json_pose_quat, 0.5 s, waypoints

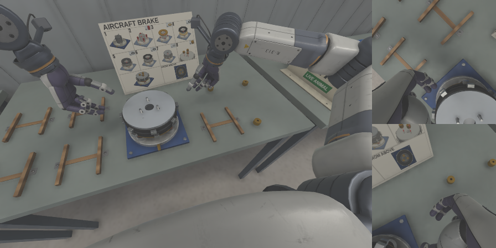R 539 -183 126, -1 60 -80, 56 -66 -50, 50, tips 15 14 124, 24 80 125, 6 80 125, -10 40 66, -21 39 59. L 492 119 181, -9 -76 -64, -8 -63 77, 70, tips 15 -4 124, 24 -89 125, 6 -89 125, -10 -40 66, -21 -39 60. Base. Head -17 53. Camera 121 -22 476, 58 -18 -80, -30 -95 0
{"right": {"position": [0.539, -0.183, 0.126], "rotation": [0.305, -0.907, -0.278, -0.086], "gripper": 0.050, "thumb": [0.015, 0.014, 0.124], "index": [0.024, 0.080, 0.125], "middle": [0.006, 0.080, 0.125], "ring": [-0.010, 0.040, 0.066], "little": [-0.021, 0.039, 0.059]}, "left": {"position": [0.492, 0.119, 0.181], "rotation": [0.424, 0.904, -0.055, -0.024], "gripper": 0.070, "thumb": [0.015, -0.004, 0.124], "index": [0.024, -0.089, 0.125], "middle": [0.006, -0.089, 0.125], "ring": [-0.010, -0.040, 0.066], "little": [-0.021, -0.039, 0.060]}, "base": [0.000, 0.000, 0.000], "head": [-0.303, 0.920]}

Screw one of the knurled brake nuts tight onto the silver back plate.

{"right": {"position": [0.586, -0.247, 0.098], "rotation": [0.166, -0.843, -0.506, -0.075], "gripper": 0.051, "thumb": [0.015, 0.014, 0.125], "index": [0.023, 0.080, 0.125], "little": [-0.021, 0.039, 0.060]}, "left": {"position": [0.465, 0.180, 0.222], "rotation": [0.421, 0.906, -0.025, -0.012], "gripper": 0.069, "index": [0.023, -0.089, 0.125]}}
